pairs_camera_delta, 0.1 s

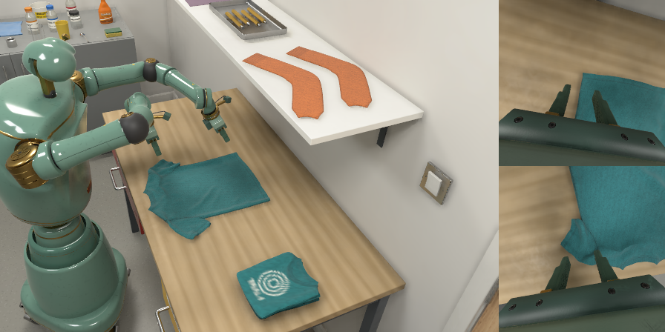R -359 -67 1718, 17 72 68, 40 58 -71, 45. L -102 -123 1810, 34 62 70, 40 58 -71, 42. Base. Camera 1142, 3 -78 -62

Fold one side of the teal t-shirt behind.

R: position x=-3 y=-1 z=+43 rotation rx=+0.6 ry=+0.2 rz=-1.0 grip=-5 | L: position x=+17 y=+18 z=+19 rotation rx=+0.6 ry=+1.5 rz=-1.1 grip=-6 | base forward=+0 left=+0 turn_left=+0.0
